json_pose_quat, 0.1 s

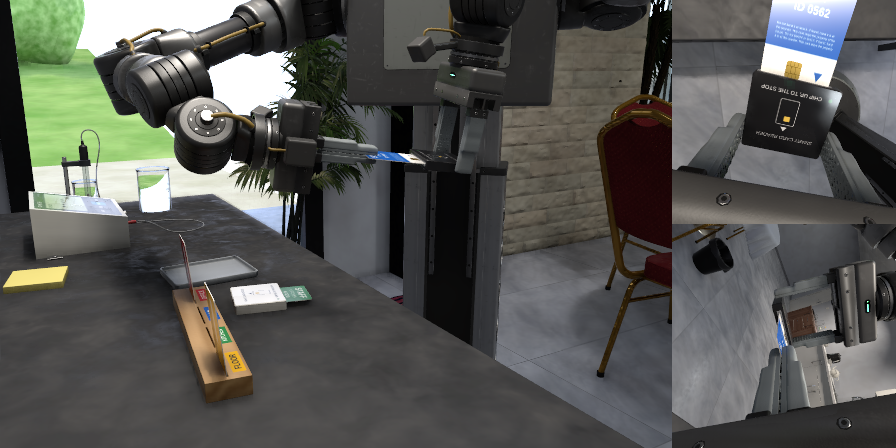R 440 -55 990, -52 84 -14, 2 17 98, 0. L 377 47 981, -2 -18 -98, -86 -50 11, 69. Camera 1189 141 1085, -92 -30 -24, -30 95 -1
{"right": {"position": [0.440, -0.055, 0.990], "rotation": [0.211, 0.166, -0.736, -0.621], "gripper": 0.000}, "left": {"position": [0.377, 0.047, 0.981], "rotation": [0.082, 0.866, -0.492, 0.037], "gripper": 0.069}}

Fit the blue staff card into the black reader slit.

{"right": {"position": [0.438, -0.051, 0.989], "rotation": [0.209, 0.165, -0.737, -0.621]}, "left": {"position": [0.376, 0.047, 0.981], "rotation": [0.084, 0.865, -0.493, 0.037], "gripper": 0.060}}
